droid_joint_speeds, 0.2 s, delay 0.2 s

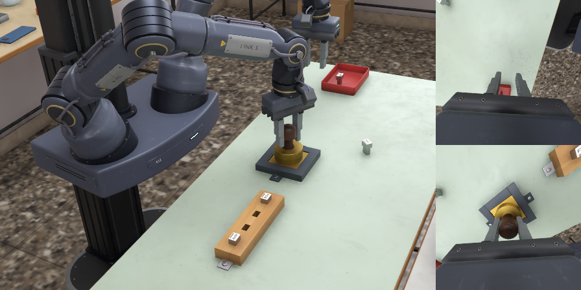R joints -17 56 31 81 -44 70 -94, 462 69 70, 0 0 -100, -40 -92 0, 35. L joints 11 8 2 107 -23 63 -80, 386 322 141, 0 0 -100, -99 -16 0, 32. Torso joints 405. Base. Camera 1064 -891 782, -55 64 -54, 79 61 -7

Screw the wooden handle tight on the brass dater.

[-0.24, -0.09, -0.41, 0.00, 0.34, -0.15, 1.77, 0.77, 0.00, 0.00, 0.00, 0.00, 0.00, 0.00, 0.00, 0.71, 0.000, 0.000, 0.000, 0.00]
